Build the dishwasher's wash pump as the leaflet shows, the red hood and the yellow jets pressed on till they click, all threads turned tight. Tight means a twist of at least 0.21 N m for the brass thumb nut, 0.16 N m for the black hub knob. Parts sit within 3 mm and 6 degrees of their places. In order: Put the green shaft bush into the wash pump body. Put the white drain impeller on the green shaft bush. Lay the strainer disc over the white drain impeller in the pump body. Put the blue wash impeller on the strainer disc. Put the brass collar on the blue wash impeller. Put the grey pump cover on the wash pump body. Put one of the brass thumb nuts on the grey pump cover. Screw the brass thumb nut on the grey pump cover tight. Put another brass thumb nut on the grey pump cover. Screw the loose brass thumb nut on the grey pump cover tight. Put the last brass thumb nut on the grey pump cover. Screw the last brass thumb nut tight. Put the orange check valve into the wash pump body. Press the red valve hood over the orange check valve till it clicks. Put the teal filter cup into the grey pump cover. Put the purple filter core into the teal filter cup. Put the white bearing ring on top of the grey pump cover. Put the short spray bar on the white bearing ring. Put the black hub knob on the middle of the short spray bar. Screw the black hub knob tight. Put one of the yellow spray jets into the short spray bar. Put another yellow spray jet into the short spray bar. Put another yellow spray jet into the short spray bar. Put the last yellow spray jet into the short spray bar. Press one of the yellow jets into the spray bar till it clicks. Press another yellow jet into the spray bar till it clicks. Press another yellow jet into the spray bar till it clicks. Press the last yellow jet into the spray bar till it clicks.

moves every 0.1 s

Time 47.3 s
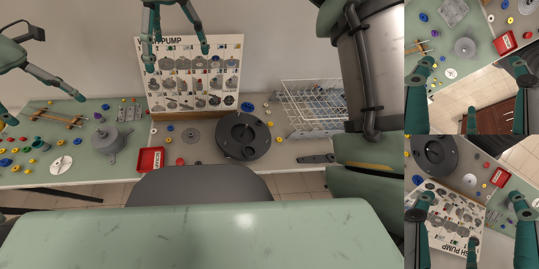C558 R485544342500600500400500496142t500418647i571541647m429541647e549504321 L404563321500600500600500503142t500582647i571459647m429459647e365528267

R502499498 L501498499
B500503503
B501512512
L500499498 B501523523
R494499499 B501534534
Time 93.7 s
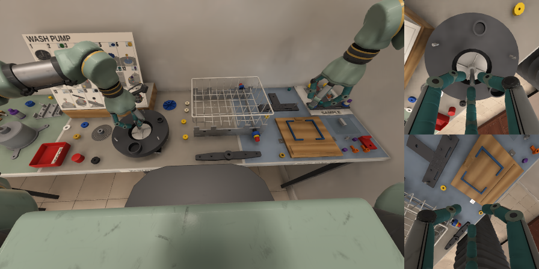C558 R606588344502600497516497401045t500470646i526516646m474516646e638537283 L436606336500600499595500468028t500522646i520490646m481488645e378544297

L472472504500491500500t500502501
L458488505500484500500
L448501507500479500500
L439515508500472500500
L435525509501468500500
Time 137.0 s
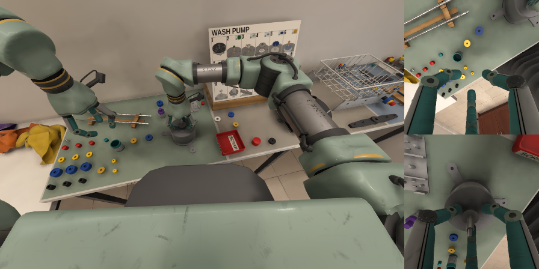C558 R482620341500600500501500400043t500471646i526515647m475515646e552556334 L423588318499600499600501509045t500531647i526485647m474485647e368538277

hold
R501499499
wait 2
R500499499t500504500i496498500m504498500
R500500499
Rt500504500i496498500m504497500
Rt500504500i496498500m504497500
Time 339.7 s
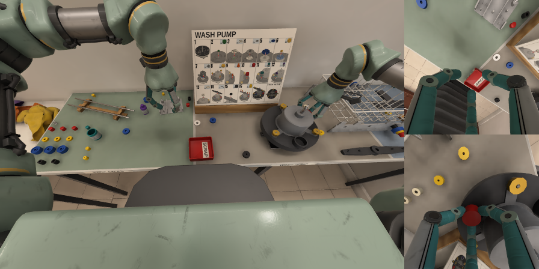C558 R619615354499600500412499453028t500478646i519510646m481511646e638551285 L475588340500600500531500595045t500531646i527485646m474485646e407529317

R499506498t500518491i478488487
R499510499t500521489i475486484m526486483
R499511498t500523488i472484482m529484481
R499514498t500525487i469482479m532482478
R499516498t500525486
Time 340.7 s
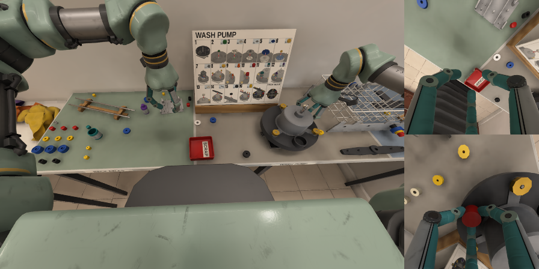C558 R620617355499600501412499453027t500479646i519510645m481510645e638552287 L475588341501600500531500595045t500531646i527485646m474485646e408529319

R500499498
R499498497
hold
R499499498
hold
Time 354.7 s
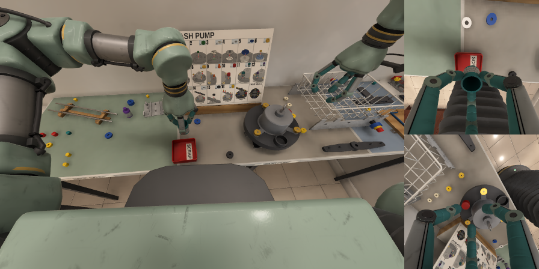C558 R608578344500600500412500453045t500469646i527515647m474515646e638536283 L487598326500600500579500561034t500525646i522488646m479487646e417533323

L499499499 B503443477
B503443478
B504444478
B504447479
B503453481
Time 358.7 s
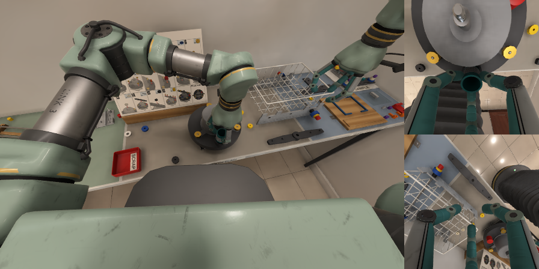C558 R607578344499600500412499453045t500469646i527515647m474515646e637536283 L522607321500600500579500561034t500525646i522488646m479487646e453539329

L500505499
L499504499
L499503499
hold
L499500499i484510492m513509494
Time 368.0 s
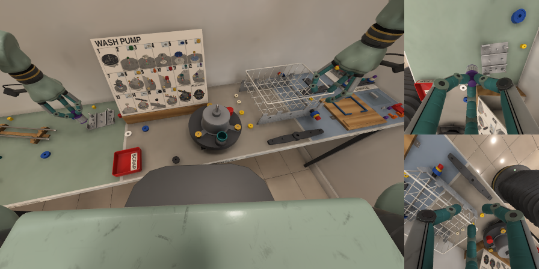C558 R607578345500600500412500453045t500469646i527515647m474515646e638536283 L381600343499600501435499576010t500514646i510494646m488493646e364543274

L574492488499536499500
L574492488500537499500
L573492488500538499500
L573492488500538499500e520487533
L573492488500538500500e524487537
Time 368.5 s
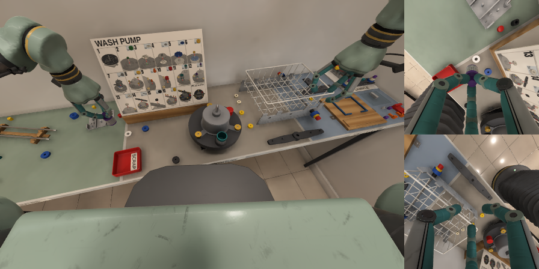C558 R607578345500600500412500453045t500469646i527515647m474515646e638536283 L412598338499600500483500598010t500514646i510494646m488493646e370540284

L573492488500537500500
L573492488499536499500
L573491488499534499500
L572492488500533499500
L572492488500531499500
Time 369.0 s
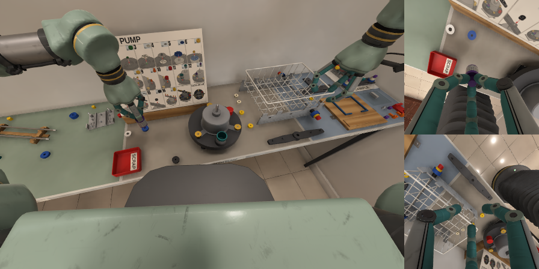C558 R607578345500600500412499453045t500469646i527515647m474515646e638536283 L449594332499600500544500590010t500514646i510494646m488493646e386534303

L572492488500528500500
L572491488500525500500
L572492489500519499500
L572492489500512499500
L572492488i489507494m514512491
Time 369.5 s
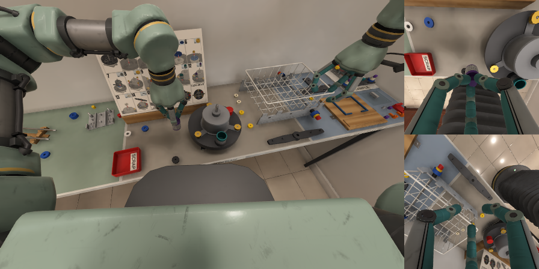C558 R607578344499600500412499453045t500469646i527515647m474515646e638536283 L483590327499600500573500568009t500514646i509495645m489492646e413530321

L571492488
L571492488
L568493488
L559500490
L546509492i489506493m514513490
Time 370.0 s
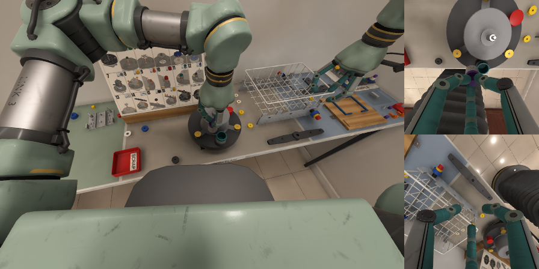C558 R607578344499600500412499453045t500469646i527515647m474515646e637536283 L515588322499600500574501567009t500514646i509495645m489492646e445528327

L526516495
L511516497
L501512498
L499507498
Li490506494m513514490
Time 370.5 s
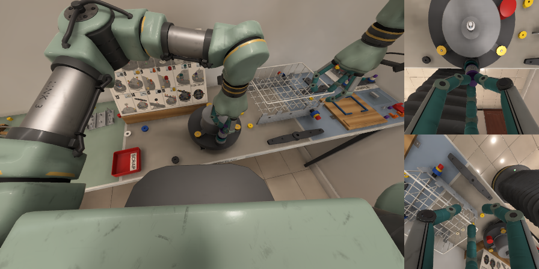C558 R607578344500600500412499453045t500469646i527515647m474515646e637535283 L522594321500600500574500567009t500514646i508495645m489492646e453532328

L499500499
hold
hold
hold
hold
Li490505495m513514489
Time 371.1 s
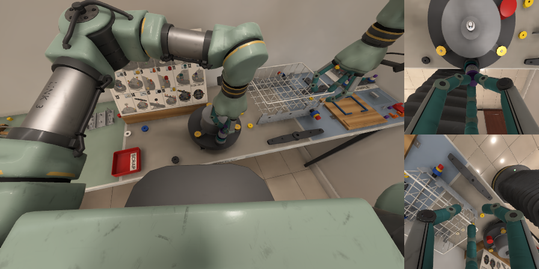C558 R607578344499600500412499453045t500469646i527515647m474515646e637536283 L522595321500600500574500567009t500514646i508495645m488493646e452532328

L498499498
L497499498
hold
L498499499t499487493i492505495m513514490
hold
hold
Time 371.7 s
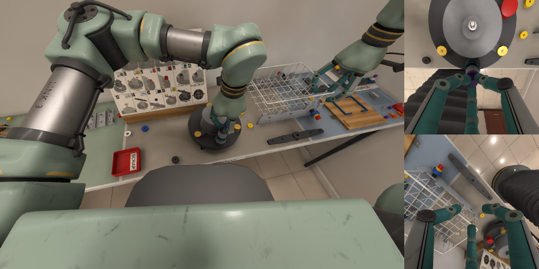C558 R607578344499600500412499453045t500469646i527515647m474515646e637536283 L522595321500600500574500567009t500515646i508495645m488493646e452533328

L497501499502500498500
L496502499503500496500
L495503499
L497503499t499486493i493504496
L498504499
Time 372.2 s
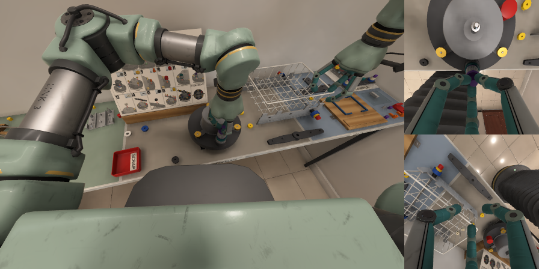C558 R607578344499600500412499453045t500469646i527515647m474515646e637536283 L521596321503600503574496567009t500515646i508495645m488494646e449534329

L500504499
hold
hold
hold
Lt499486493i494504497
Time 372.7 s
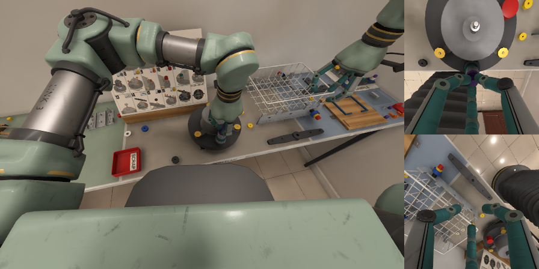C558 R607578344499600500412499453045t500469646i527515647m474515646e637536283 L521598322503600503574496567009t500515646i508495645m488494646e449535329

hold
L498500498
L499508498t499486493m514515490
L499518499
L499523499
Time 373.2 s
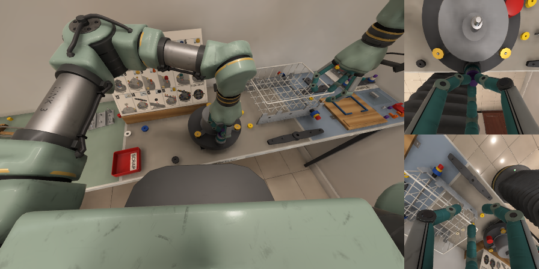C558 R607578344499600500412499453045t500469646i527515647m474515646e637536283 L521602321503600502574496567009t500515646i508495645m488494646e449537329

L499521499
L499513499t499486492i495503497m513514489
hold
hold
hold
hold
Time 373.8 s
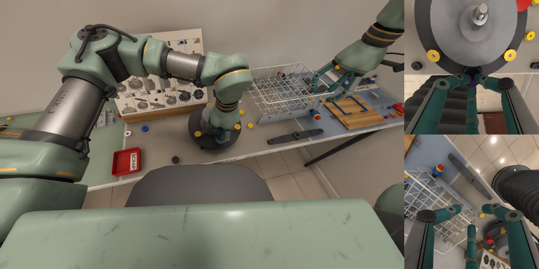C558 R607578345499600500412499453045t500469646i527515647m474515646e637536283 L521606322503600503574496567009t500515646i509495645m488494645e450541330

L498500499t499489495i496502498m511510493
L498499499t500496498i499501499m503504498
L499498499t500501500i501500500m499500500
L499495499t500502500i502499500m498499500
L498485499t500503500i503498500m498499500
L494475499500499500500t500504500i504498500m497499500
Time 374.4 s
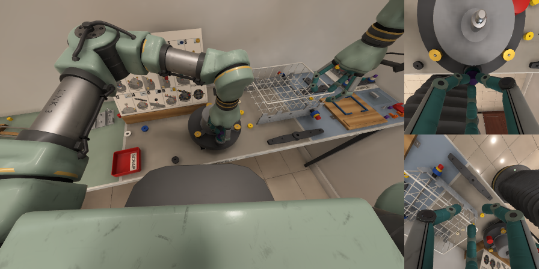C558 R607578344499600500412499453045t500469646i527515647m474515646e637536283 L521603322503600502574496567015t500518646i511494645m486492646e450540329

L485468501500491500500t500510500i512493501m491495500
L474470503500481500500i512493501
L461478506500467500500m493496501
L453487508499457500500i505497501
L451496508499450500500t500501500m498498501e456511496
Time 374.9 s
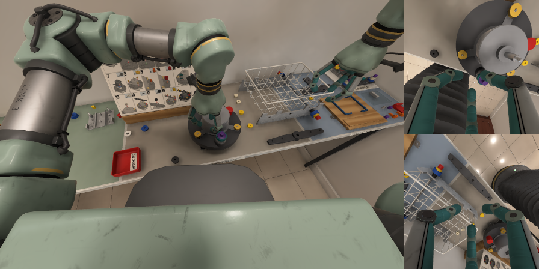C558 R607578344499600500412499453045t500469646i527515647m474515646e637536283 L506593325502600503538496592038t500527646i523487646m477487646e437534328

L452501508499447501500e459516495
L454504508499446501500
L455505508499446500500
L455505507499447500500
L453504507499447500500
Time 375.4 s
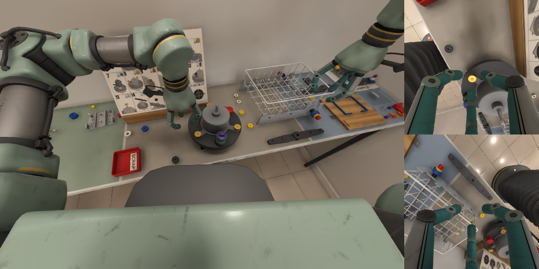C558 R607578344499600500412499453045t500469646i527515647m474515646e637536283 L485596329500600502455499589039t500528646i524486647m476486647e417541324

L453505507499451500500
L456504507499457500500
L464504506499468500500
L473502504500479500500
L484501502500489500500
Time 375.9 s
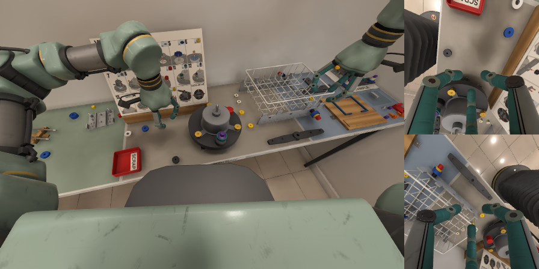C558 R607578344499600500412499453045t500469646i527515647m474515646e638536283 L469598332500600500415500552039t500528646i524486647m476486647e401547317

hold
hold
hold
hold
hold
Lt500508503i507496503m493496503
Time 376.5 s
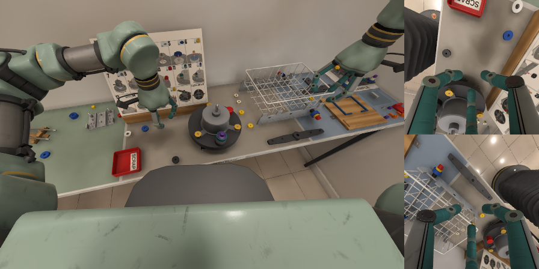C558 R607578344499600500412499453045t500469646i527515647m474515646e638536283 L468598332500600500414500550040t500528646i524486647m476486647e400547316

Lt500525506i522487505m478488505
Lt500538503i537479502m463479502
Lt500542497i538478497m461478497
Lt500530495i527484495
hold
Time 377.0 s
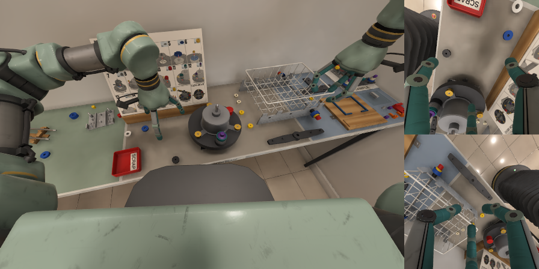C558 R607578344499600500412499453045t500469646i527515647m474515646e638536283 L468598332500600500414500550141t500579648i568461648m432461648e400547316

Lm495497498
hold
hold
L491503501t500495500i497502500m503502500
L483507502t500488500i490506500m510506500
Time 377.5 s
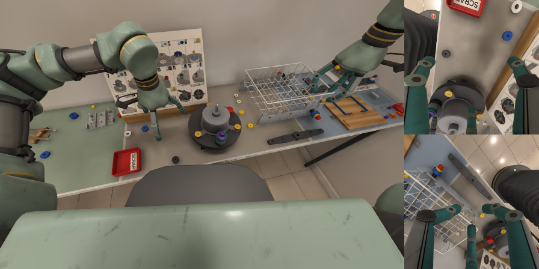C558 R607578344499600500412499453045t500469646i527515647m474515646e637536283 L466598333500600500414500551142t500578647i569460647m431461647e399547316

L475511503t500489500
L472513503t500491499i491505499m509505499
L471513504t500494499i491505499m509505499
L472513504t500495500i491506500m509505500
L472513504t500495500i490506500m510506500
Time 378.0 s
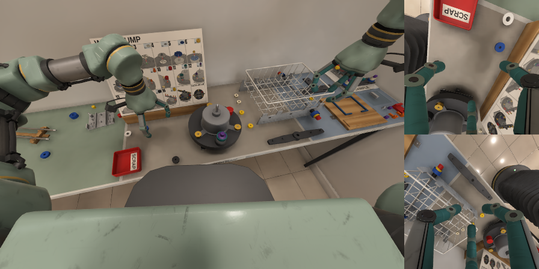C558 R607578344499600500412499453045t500469646i527515647m474515646e638536283 L454605335500600500414500550109t500565647i553470647m447470647e390550309

L472513504t500494500i489506500m511506500
L472513505t500492500i490506500m510506500
L472513504t500492500i490506499m510506499
L472513504t500492500i490506495m510506495
L472513504t500492500i489506491m511506491
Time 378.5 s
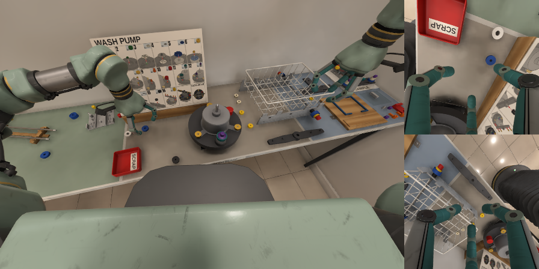C558 R607578344499600500412499453045t500469646i527515647m474515646e638536283 L441611338500600500414500550075t500553647i536479644m463479644e382553301

L472513504t500491500i488507488m512507488
L472513504t500489496i490506491m510506491
L472513505t500488492i497502495m503502495
L472513504t500488489i498501498m502501498
L472513504t500488490i498501499m502501499
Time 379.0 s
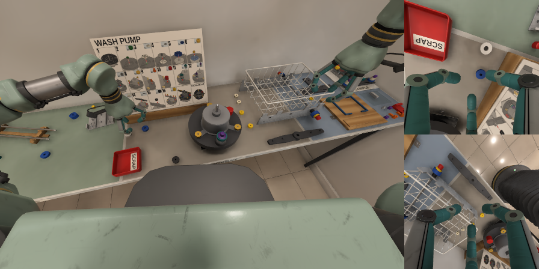C558 R607578345499600500412499453045t500469646i527515647m474515646e638536283 L429618340500600500414500550047t500535637i526485633m474485633e376556294

L472513504t500493498i497502499m504502499
L473513505t500500503i493504497m507504497
L473513504t500504502i499500500m501500500
L477511503t500499496i501499501
L481508502t500496495
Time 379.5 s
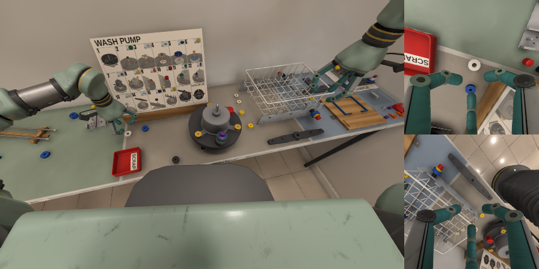C558 R607578345499600500412499453045t500469646i527515647m474515646e638536283 L417624342500600500414500550040t500531635i523487632m477487632e372558288

L488505502m498499501
L493503501t500499499i496502498m503502498
L497500500t500499500i501500500m499500500
L499499499t500499500
Li502499501
hold
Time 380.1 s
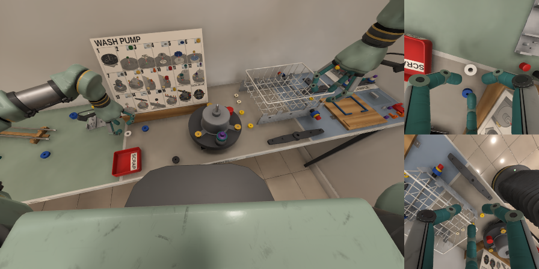C558 R607578345499600500412499453045t500469646i527515647m474515646e638536283 L414625343500600500414500550040t500528633i524486633m476486632e371558287

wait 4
L501499499
hold
hold
hold
L500509498
L500519497
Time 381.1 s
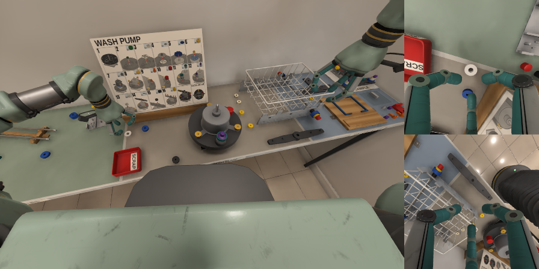C558 R607578345499600500412499453045t500469646i527515647m474515646e638536283 L415626343500600500414500550040t500528633i524486633m476486632e372559287

L500528497
L500529497
L500526498
L500520498
L500512499
